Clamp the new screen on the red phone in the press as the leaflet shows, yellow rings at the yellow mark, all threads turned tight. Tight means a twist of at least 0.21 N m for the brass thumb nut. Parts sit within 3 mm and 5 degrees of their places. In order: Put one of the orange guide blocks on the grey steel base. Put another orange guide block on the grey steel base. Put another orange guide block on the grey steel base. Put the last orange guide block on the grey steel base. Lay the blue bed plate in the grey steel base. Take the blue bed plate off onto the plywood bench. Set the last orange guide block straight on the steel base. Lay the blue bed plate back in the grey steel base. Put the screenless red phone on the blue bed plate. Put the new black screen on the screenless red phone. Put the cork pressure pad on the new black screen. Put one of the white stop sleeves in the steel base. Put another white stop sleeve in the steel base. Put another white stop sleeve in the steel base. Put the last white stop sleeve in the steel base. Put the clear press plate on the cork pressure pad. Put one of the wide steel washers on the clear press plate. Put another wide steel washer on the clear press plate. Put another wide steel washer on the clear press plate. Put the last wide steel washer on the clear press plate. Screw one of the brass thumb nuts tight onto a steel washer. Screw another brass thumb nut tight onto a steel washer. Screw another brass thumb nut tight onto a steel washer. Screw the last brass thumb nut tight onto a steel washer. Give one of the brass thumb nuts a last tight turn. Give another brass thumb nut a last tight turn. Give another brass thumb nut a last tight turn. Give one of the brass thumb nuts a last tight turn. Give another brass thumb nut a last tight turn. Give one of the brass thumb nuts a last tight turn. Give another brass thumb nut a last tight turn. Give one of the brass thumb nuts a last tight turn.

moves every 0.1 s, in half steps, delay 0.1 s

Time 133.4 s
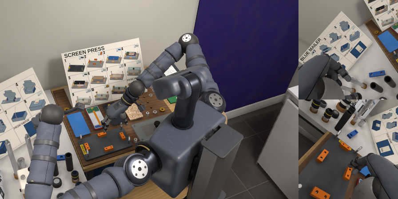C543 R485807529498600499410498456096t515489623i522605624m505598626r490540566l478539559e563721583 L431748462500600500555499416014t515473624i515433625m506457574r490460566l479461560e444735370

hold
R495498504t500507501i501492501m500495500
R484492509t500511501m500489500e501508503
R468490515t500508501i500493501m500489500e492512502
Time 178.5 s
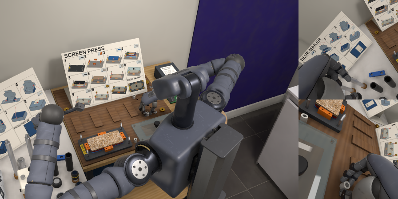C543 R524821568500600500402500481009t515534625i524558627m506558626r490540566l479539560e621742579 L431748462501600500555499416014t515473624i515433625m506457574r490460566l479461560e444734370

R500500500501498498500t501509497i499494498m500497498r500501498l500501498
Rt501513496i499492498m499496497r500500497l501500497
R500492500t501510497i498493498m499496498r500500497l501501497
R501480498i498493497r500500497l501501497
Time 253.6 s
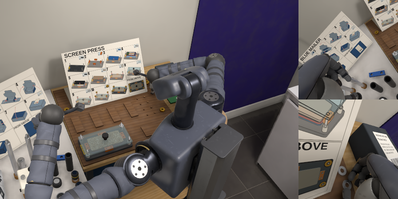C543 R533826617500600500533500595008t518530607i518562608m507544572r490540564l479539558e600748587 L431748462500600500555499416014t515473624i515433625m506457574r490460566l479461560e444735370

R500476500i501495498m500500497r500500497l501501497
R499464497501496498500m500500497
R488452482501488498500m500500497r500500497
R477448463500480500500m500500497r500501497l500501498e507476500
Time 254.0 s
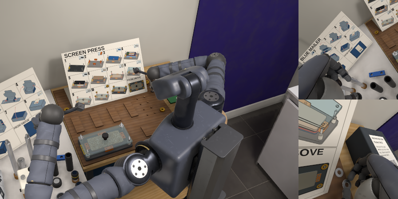C543 R533821616501600500530500595007t518531607i518562608m507544569r490540561l479540555e601746586 L431748462501600500555499416014t515473624i515433625m506457574r490460566l479461560e444735370

R462456438500472500500
R449472418498468499500m500501498
R443484409498468499500
R440490409500468500500m500501498r499501499l500501499
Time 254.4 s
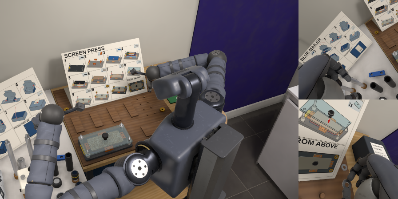C543 R524812602501600500510500600008t518531607i518562608m507544566r490541558l479541553e597744587 L431748462500600500555499416014t515473624i515433625m506457574r490460566l479461560e444735370

R441492408500468500500e446496509
R443492406499468502500e441492506
R443492409497468501500e437496504
R443492409498466499500e431498502
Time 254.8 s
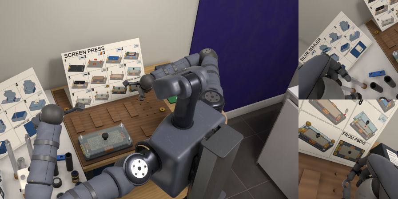C543 R511811582500600500486500599008t518531607i518562608m507545564r490542558l478542552e585743589 L431748462500600500555499416014t515473624i515433625m506457574r490460566l479461560e444735370

R441494408500466500500e425500498
R441492408499468502500e422500494
R443492406497468501500e420500490
R443492409500468500500e416500485
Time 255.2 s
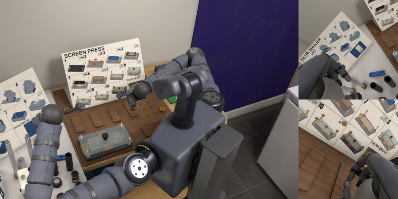C543 R499809562501600500462500593008t518531607i518562608m507545564r490542558l478542552e568743587 L431748462501600500555499416014t515473624i515433625m506457574r490460566l479461560e444735370

R443494409500468500500e415500479
R443492409500466500500e419498474
R441492408499466502500e421500471
R441492408499468502500e421500464
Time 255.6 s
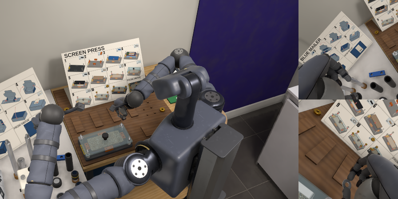C543 R486807542501600501441500580008t518531607i518562608m507545564r490542558l478542552e549743582 L431748462500600499555499416014t515473624i515433625m506457574r490460566l479461560e444735370

R442492406497468501500e425498462
R444492407498468499500e429496459
R443492409500468500500e429494452
R443492409499466502500
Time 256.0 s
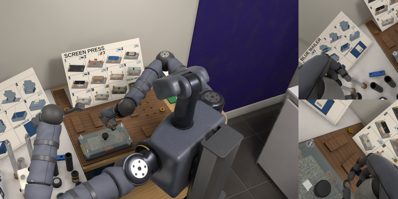C543 R474806522501600500423501564008t518531607i518562608m507545564r490542558l478542552e533742572 L431748462500600500555499416014t515473624i515433625m506457574r490460566l479461560e444735370

R443492409499466502500
R445496410499468502500
R451504419499472502500e450504449
R460512434499476502500e461504457
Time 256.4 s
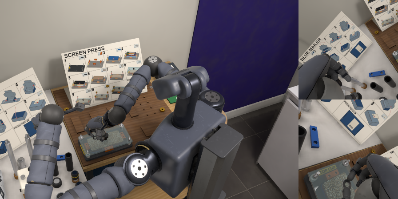C543 R461805502501600500410501544008t518531607i518562608m507545564r490542558l478542552e521743561 L431748462500600500555499416014t515473624i515433625m506457574r490460566l479461560e444735370

R475520459499482502500
R487522479500488500500
R496514492
hold
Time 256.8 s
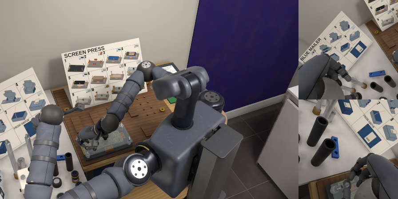C543 R456809494501600500405501532008t518531607i518562608m507545564r490542558l478542552e517745557 L431748462501600500555499416014t515473624i515433625m506457574r490460566l479461560e444735370

R502500501499500502500
hold
hold
R502506501503500499500
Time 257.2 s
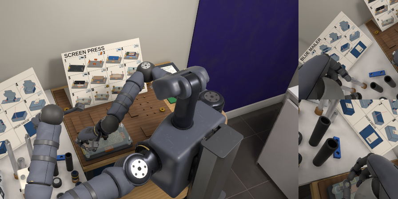C543 R457809494500600500405500532008t518531607i518562608m507545564r490542558l478542552e517745557 L431748462500600500555499416014t515473624i515433625m506457574r490460566l479461560e444735370

R502512501506500499500
R503510499
R500506500
hold
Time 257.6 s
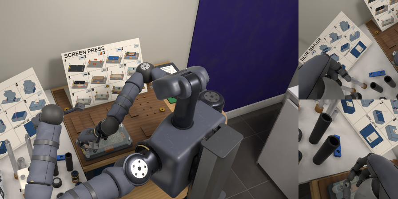C543 R457811494501600502405500532008t518531607i518562608m507545564r490542558l478542552e517746556 L431748462501600500555499416014t515473624i515433625m506457574r490460566l479461560e444735370

R499502502
R500502500
hold
R501502498
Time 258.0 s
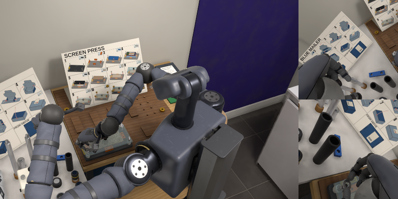C543 R457811494501600502405500532008t518531607i518562608m507545564r490542558l478542552e517746556 L431748462500600500555499416014t515473624i515433625m506457574r490460566l479461560e444735370

hold
R503502499
R502502501
R502502501
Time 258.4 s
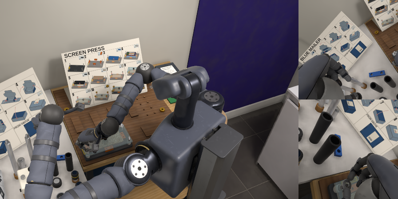C543 R457812494501600502405500532008t518531607i518562608m507545564r490542558l478542552e517746556 L431748462501600500555499416014t515473624i515433625m506457574r490460566l479461560e444735370

R500502500
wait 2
R500500500
hold
R500502500t500502499i500496498
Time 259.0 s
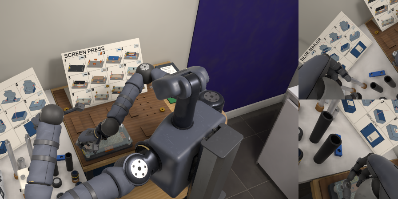C543 R457812494501600502405500532008t518531607i518562608m507545564r490542558l478542552e517746556 L431748462501600500555499416014t515473624i515433625m506457574r490460566l479461560e444735370

R500508500t500501500i500499500
R500516500t500499500i500501500
R500516500t500497500i500502500
R500510500t500496500i500504500e503520502
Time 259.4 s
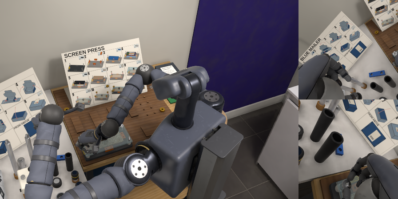C543 R457815494501600502405500532009t518530607i518563608m507545564r490542558l478542552e517748556 L431748462501600500555499416014t515473624i515433625m506457574r490460566l479461560e444735370

Rt499493501i499508500m500499504r500500502l500499502e505524503
R502496501t499495500m500499507r500500504l501497503
R502482501m500499507r500499504l501498504
R502468504500502500500m500500506r500500502l500500502
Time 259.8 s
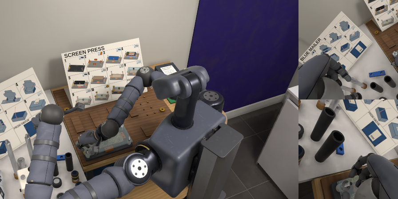C543 R457814494501600502405500532019t517523607i517570608m507544570r490541561l479539555e517750556 L431748462501600500555499416014t515473624i515433625m506457574r490460566l479461560e444735370

R513458521500506500500r500500502l500500502
R528458541500512500500r500500502l500500502
R546472564500520500500m500500501
R559488581500526500500r500500502l500500502
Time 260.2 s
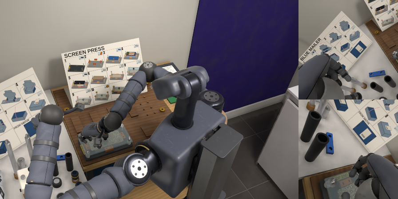C543 R462806502501600502409500541019t517523607i517571608m507544573r490541563l478539558e523747563 L431748462501600500555499416014t515473624i515433625m506457574r490460566l479461560e444735370

R562498587500530500500r500500502
R562502587498530499500e565498553
R562504587498530499500r500499501l501500501e571496552
R562506587500530500500r500499501e573500546
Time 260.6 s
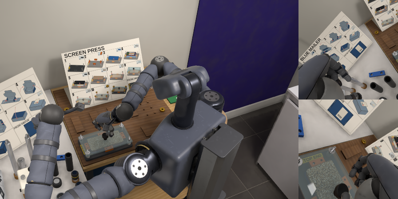C543 R476806521501600501420500560019t517523607i517571608m507544574r490541565l478539559e537747575 L431748462501600500555499416014t515473624i515433625m506457574r490460566l479461560e444735370

R562506587501530498500e576502544
R562506587500530500500e583500541
R562504587500530500500e585496535
R562504587500530500500e588496530
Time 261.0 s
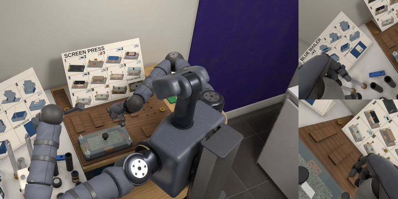C543 R489807540500600501435500576019t517523607i517571608m507544574r490540566l479539559e555747584 L431748462501600500555499416014t515473624i515433625m506457574r490460566l479461560e444735370

R562504587501530498500e589496526
R562506587501530498500e590498520
R563504586500530500500e595502513
R562504587500530500500e594500507
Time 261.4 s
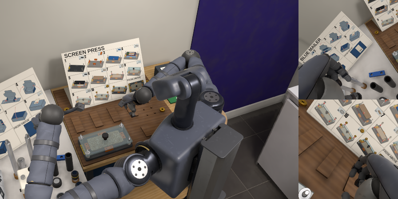C543 R503808559501600500454500589019t517523607i517571608m507544574r490540566l479539559e575746588 L431747462501600500555499416014t515473624i515433625m506457574r490460566l479461560e444735370

R562506587500530500500e590494502
R562504587500530500500
R560502586500530500500
R562504587500528500500
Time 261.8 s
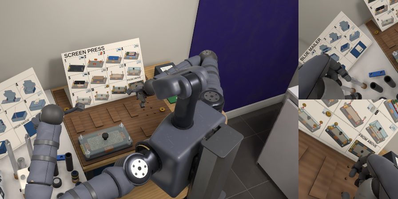C543 R516809578500600500475501597019t517523607i517571608m507544574r490540566l479539559e595746588 L431748462501600500555499416014t515473624i515433625m506457574r490460566l479461560e444735370

R562506587500528500500
R562504587502530501500e562496483
R558504589503530499500e551492486
R551504592500528500500e538494487
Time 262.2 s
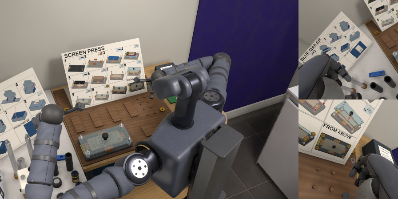C543 R529810597500600500496500600019t517523607i517571608m507544574r490540566l479539559e609745584 L431748462500600500555499416014t515473624i515433625m506457574r490460566l479461560e444735370

R535504595500522500500
R515504599500512500500
R493508589
R477514571
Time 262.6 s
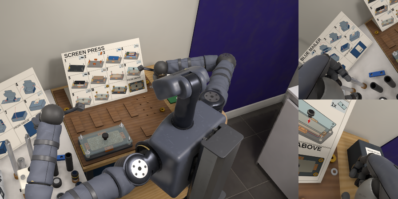C543 R533811617500600499507501600019t517523607i517571608m507544574r490540566l479539559e610745584 L431748462500600500555499416014t515473624i515433625m506457574r490460566l479461560e444735370

R477522545503500499500
R486528522
R496520507
hold
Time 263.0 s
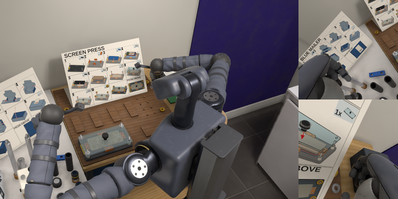C543 R530816624501600500507500600019t517523607i517571608m507544574r490540566l479539559e606747585 L431748462500600500555499416014t515473624i515433625m506457574r490460566l479461560e444735370

hold
R498500499
R498504499
R496534499
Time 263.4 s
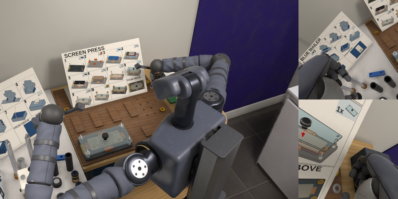C543 R530816624500600500507500600019t517523607i517571608m507544574r490540566l479539559e606747585 L431748462500600500555499416014t515473624i515433625m506457574r490460566l479461560e444735370

R496560499e483516503
R496552499e486512503
R498526499e494506501
R500508500502500501500e500502500
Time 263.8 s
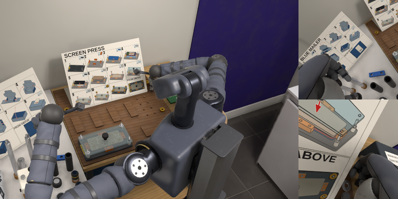C543 R529826624500600500507500600019t517523607i517571608m507544574r490540566l479539559e603750586 L431748463501600499555499416014t515473624i515433625m506457574r490460566l479461560e444735370

R500502500e500500500
R500502500e500500500
Re500500500
hold
hold
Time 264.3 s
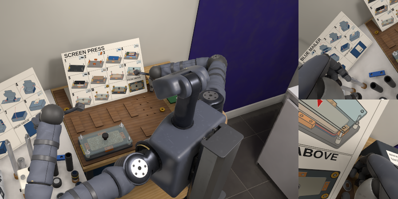C543 R529826624500600501507499600019t517523607i517570608m507544574r490540566l479539559e603749586 L431748462500600500555499416014t515473624i515433625m506457574r490460566l479461560e444734370

Rt500504500i500496500
Rt500505500i500495500
hold
Ri501495500
Ri501495500
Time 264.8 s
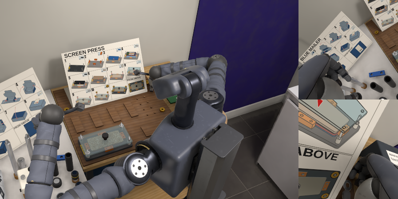C543 R529826624500600500507500600013t517527607i517566608m507544574r490540566l479539559e603750586 L431748462500600500555499416014t515473624i515433625m506457574r490460566l479461560e444734370

Rt501502499i501495500
Rt500503499i500495500
Rt500504500i500495500
Rt500500499i500499500
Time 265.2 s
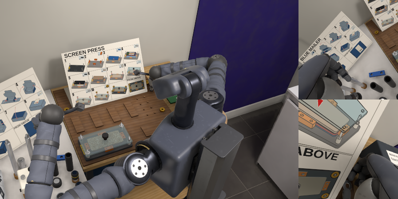C543 R529826624500600500507500600009t517529606i518561608m507544574r490540566l479539559e603749586 L431748462501600500555499416014t515473624i515433625m506457574r490460566l479461560e444734370

Rt501503498i501497498m500500498r500500498l500500498
Rm500500497r500500497
R500496500t500504499i500495498m500500497l501500497
R500490500m500500497r500500497
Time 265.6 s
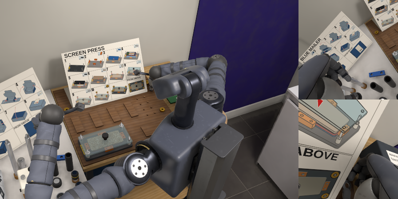C543 R529826624500600500507500600008t518530606i518562608m507544572r490540564l479539558e603749586 L431748462500600500555499416014t515473624i515433625m506457574r490460566l479461560e444734370

R500478500500498500500i501494498m500500497r500500497l501501498
R502466497500494500500m500500497l500500498
R512458479500478500500m500500497r500500497l500500498
R519460457500460500500
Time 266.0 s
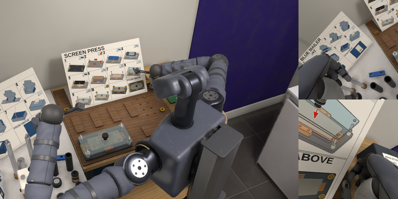C543 R529821623500600500503500600008t518530607i518561608m507544568r490540561l479540555e607747585 L431748462501600500555499416014t515473624i515433625m506457574r490460566l479461560e444734370

R524474432500446500500i501495497m500500497r500501498l500501498
R523488412500438500500
R510496403500436500500
R489496401497436501500m500501499r500501499l500501499
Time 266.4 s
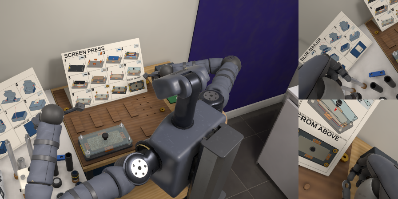C543 R534816608500600501463499593008t518530607i518561608m507544565r490541559l478541553e623746578 L431748462501600500555499416014t515473624i515433625m506457574r490460566l479461560e444734370

R474494403497434501500
R468494404500434500500
R465494405500436500500
R464492406498436499500
